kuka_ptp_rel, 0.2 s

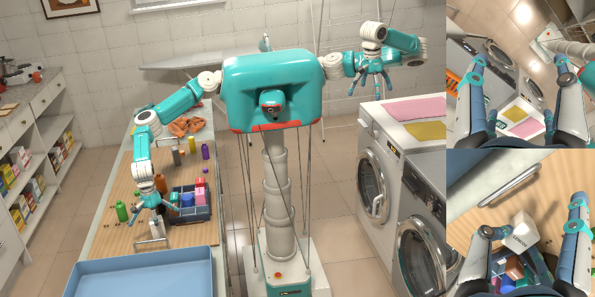R joints 46 65 -48 65 -101 82 -9, 498 -528 93, 0 0 -100, -97 -25 0, 37, tips 0 -25 123, 92 0 112, 0 25 123, -92 0 112. L joints 76 81 -34 119 -62 115 -25, 328 322 422, 0 0 -100, 0 -100 0, 126, tips 0 73 123, 73 0 123, 0 -73 123, -73 0 123. Torso joints 561. Base. Camera 1693 -226 996, -88 -1 -47, 5 99 -12

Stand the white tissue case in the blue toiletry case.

R: PTP_REL {A1 1.21, A2 2.11, A3 0.64, A4 2.70, A5 1.08, A6 2.47, A7 1.29}
R: GRIP(21.7)
R: SET_thumb({thumb_x 0.0, thumb_y 2.0, thumb_z -0.4})
R: SET_index({index_x -3.7, index_y 0.0, index_z 2.7})
R: SET_middle({middle_x 0.0, middle_y -1.0, middle_z -0.4})
R: SET_ring({ring_x 3.3, ring_y 0.0, ring_z 2.3})
L: PTP_REL {A1 -0.03, A2 0.05, A3 0.03, A4 0.03, A5 0.02, A6 -0.02, A7 -0.02}
